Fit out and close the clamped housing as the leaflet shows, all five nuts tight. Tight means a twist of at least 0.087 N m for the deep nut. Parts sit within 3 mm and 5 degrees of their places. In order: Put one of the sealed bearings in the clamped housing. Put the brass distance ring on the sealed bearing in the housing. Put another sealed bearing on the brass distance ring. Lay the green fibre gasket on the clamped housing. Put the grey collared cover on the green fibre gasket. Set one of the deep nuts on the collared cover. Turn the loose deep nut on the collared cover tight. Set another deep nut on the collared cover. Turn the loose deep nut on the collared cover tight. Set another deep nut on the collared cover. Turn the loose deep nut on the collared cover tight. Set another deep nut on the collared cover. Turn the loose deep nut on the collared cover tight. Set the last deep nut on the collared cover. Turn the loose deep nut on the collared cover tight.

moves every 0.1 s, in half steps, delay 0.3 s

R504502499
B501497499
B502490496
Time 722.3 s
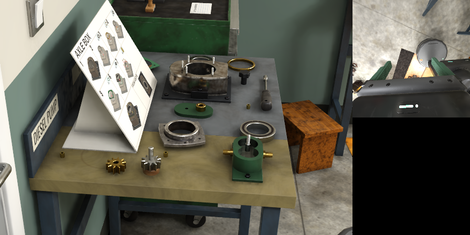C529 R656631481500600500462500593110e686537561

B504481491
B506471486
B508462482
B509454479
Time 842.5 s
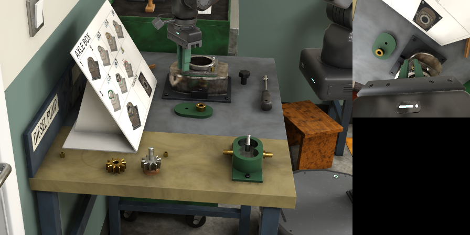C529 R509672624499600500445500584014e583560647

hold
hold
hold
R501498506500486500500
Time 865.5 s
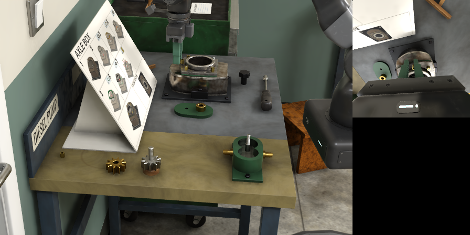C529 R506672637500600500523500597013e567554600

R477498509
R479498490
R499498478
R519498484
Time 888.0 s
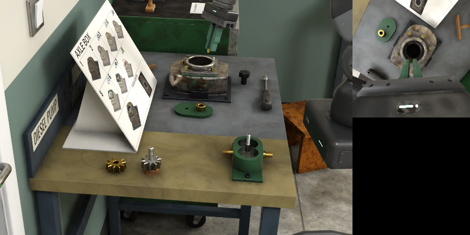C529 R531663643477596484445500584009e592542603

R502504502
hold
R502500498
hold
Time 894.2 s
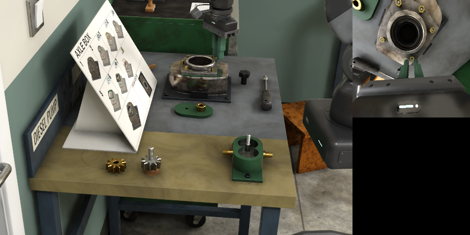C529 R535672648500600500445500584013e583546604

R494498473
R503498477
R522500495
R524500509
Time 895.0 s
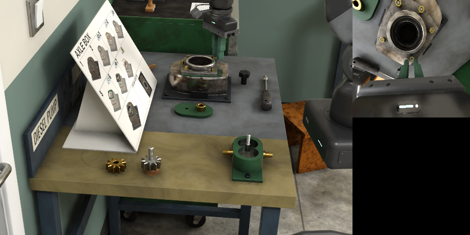C529 R535672648500600500445500584013e583546604

R494500473
R503500477
R522500495
R524500509
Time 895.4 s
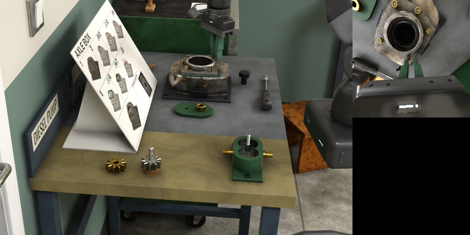C529 R533672645500600500445500584014e582547603

R510498518
R489498515
R479500496
R486500481
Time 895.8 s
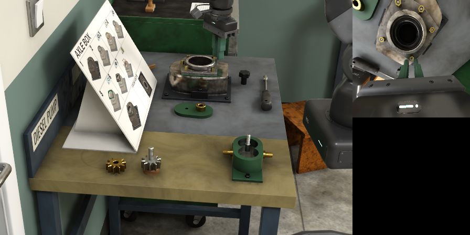C529 R535672648500600500445500584013e583546604

R492498473
R504498481
R524500497
R524500509
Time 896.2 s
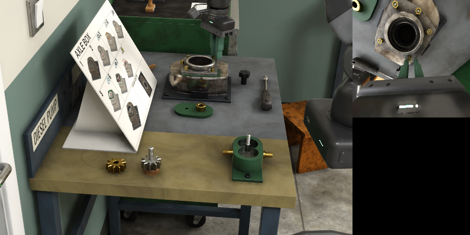C529 R533672645500600500445500584013e582547603

R510498518
R489498515
R479500496
R486500482
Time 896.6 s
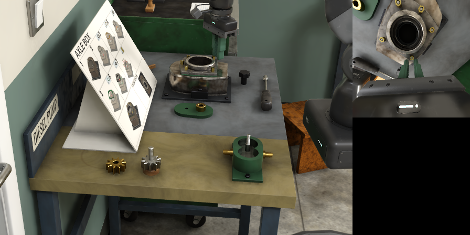C529 R536672648500600500445500584013e583546604

R494500483
R498500488
hold
R504498499
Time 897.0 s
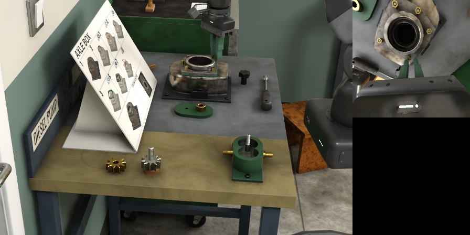C529 R533672646500600500445500584013e582547603

hold
hold
hold
R500498492
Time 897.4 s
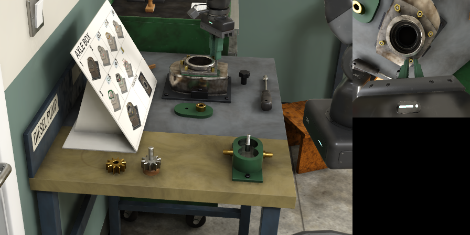C529 R534672646500600500445500584013e582547603

R501498487
R515498493
R525500503
R517500513
R496498519
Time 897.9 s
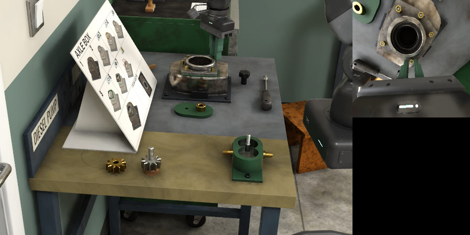C529 R534672646499600500445499584015e583546603

R481498506
R481500488
R491498475
R498500472
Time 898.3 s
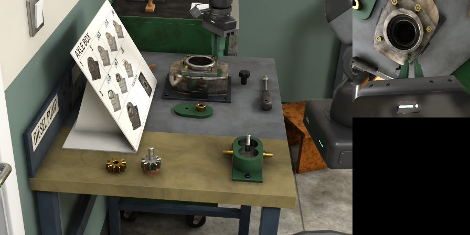C529 R534672648500600500445500584013e582547604

R511500485
R527500502
R517500515
R500498518
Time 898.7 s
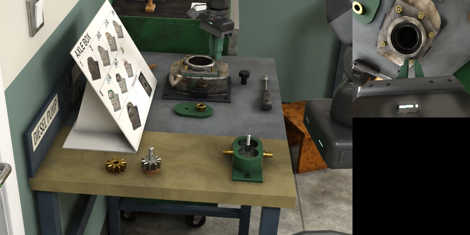C529 R534672645500600501445499584015e583546603

R483498506
R481500486
R491500475
R499500474
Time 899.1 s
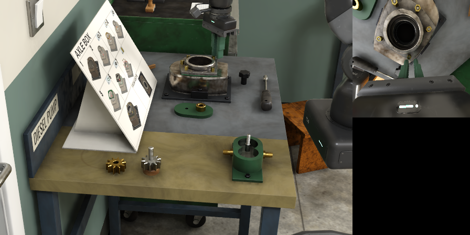C529 R534672648500600500445500584013e582547604

R514500489
R527500502
R517498513
R500498518
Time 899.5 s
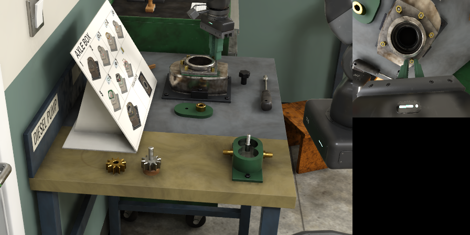C529 R534672645500600501445499584014e583546603

R481500508
R479500488
R491498475
R500498471
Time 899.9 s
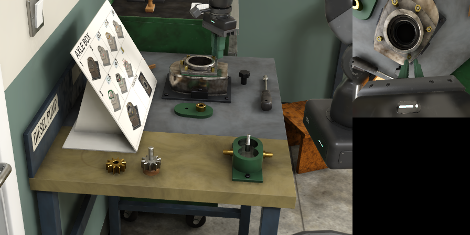C529 R534672648500600500445500584013e582547604

R510498481
R525500501
R517500513
R498500519
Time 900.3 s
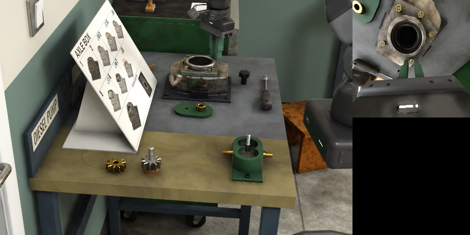C529 R534671646500600501445499584015e583546603

R481500508
R481498488
R491498475
R498498472
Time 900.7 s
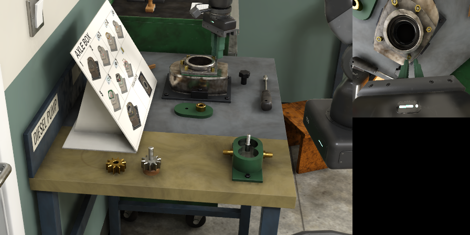C529 R534672648500600500445500584013e582547604

R510498481
R525500501
R517500513
R500500518
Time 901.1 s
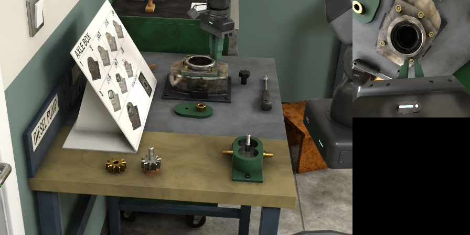C529 R534672645500600501445499584015e583546603

R483498508
R481498488
R491498475
R498498472
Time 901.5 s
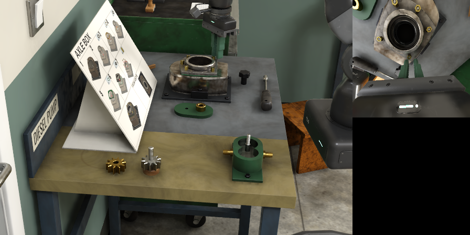C529 R534672648500600500445500584013e582547604

R511500485
R527500502
R519500514
R500500518
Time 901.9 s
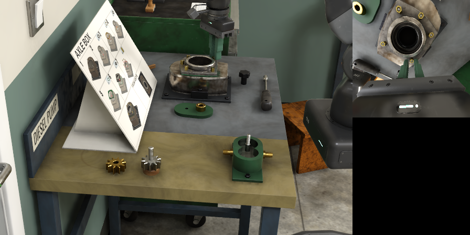C529 R534672646499600501445499584015e583546603

R481498506
R479498488
R491498475
R498498472
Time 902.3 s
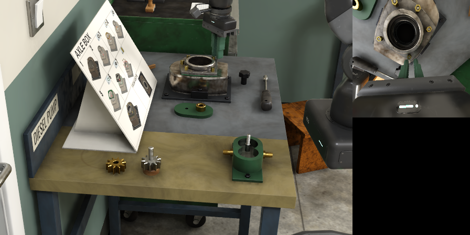C529 R534672648500600500445500584013e582547604

R512498487
R527500502
R519500514
R500500518
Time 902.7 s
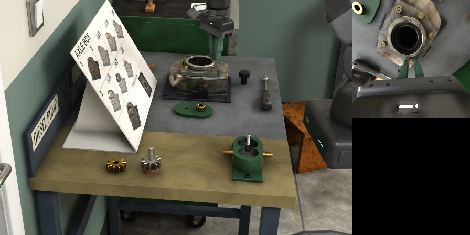C529 R533672645500600501445499584015e583546603

R481500506
R481498488500500500503
R490498482
R496498480
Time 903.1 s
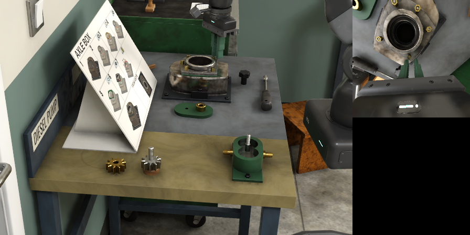C529 R534672648500600500445500584013e582547604

hold
hold
R499500496
hold
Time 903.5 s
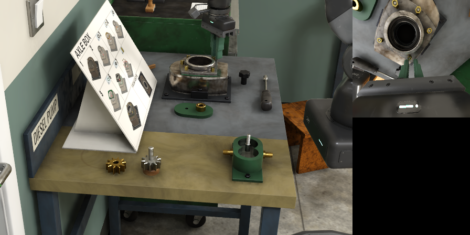C529 R534672646500600500445500584016e582547603

hold
hold
hold
hold
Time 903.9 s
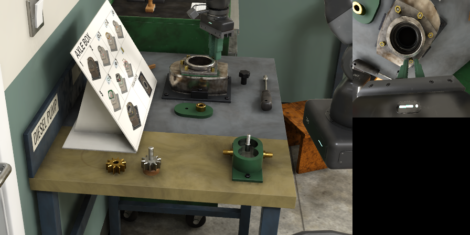C529 R533672646500600500445500584016e582547603

R500498498500484500500
R500498498500468500500
R500498500500464500500
R500498500500466500484
R500500498500480500500
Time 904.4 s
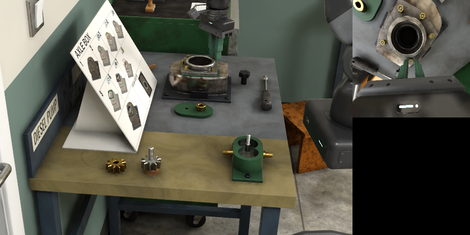C529 R533672646500600500436500577016e582547603

R499500496500496500500
R501498496500514500500
R502498498500530500500
R502498498500536500500
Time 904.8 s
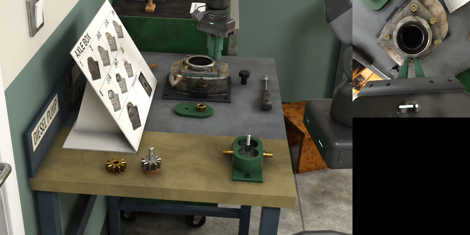C529 R533672646500600499426501567009e581547603

R502498498500536500500
R502498498502532500500
R502498498502530500500
R502498498500526502500
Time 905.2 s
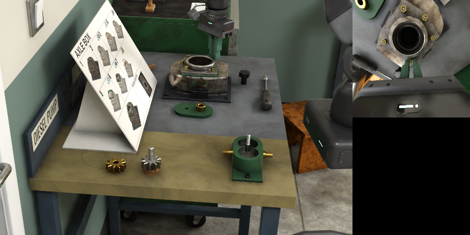C529 R533672646500600499442501582009e582547603

R502498498500522502500
R502498498500514500500
hold
hold
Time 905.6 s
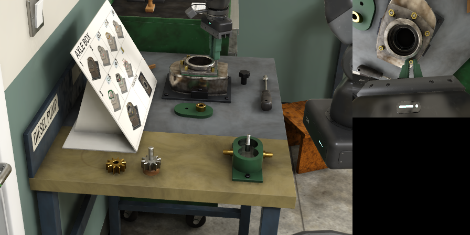C529 R533672645500600500459500591010e582547603

R502498500500502500510
R502498500500502500505
hold
hold
R502498498
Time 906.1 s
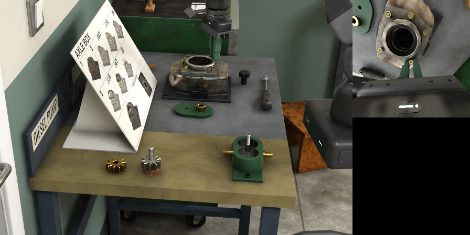C529 R533672645500600500461500592020e582547603

hold
R502498498
R502488498
R502472498500500500540
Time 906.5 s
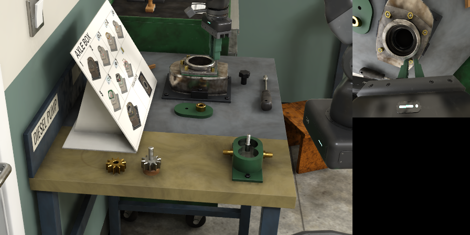C529 R533672645500600500461500592015e582547603

R505450497500500500540
R511430494500500502540
R523420483500500502540
R537422474500500500540
